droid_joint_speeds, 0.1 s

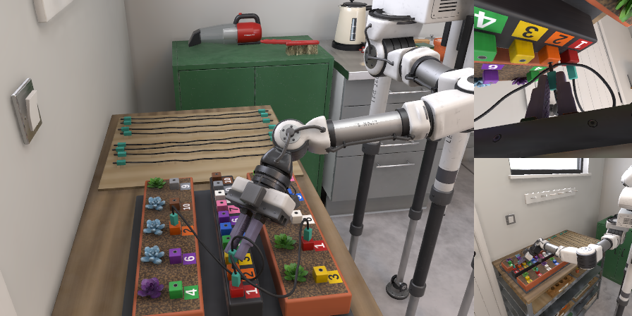R joints -83 93 99 105 138 56 108, 807 346 107, 65 41 -64, -52 85 1, 11. Torso joints 676. Base. Camera 1015 884 609, -32 -81 -48, -93 37 -1

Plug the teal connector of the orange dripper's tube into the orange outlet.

[-0.01, -0.03, 0.03, 0.03, 0.06, 0.01, -0.04, 1.00, 0.000, 0.000, 0.000, 0.00]
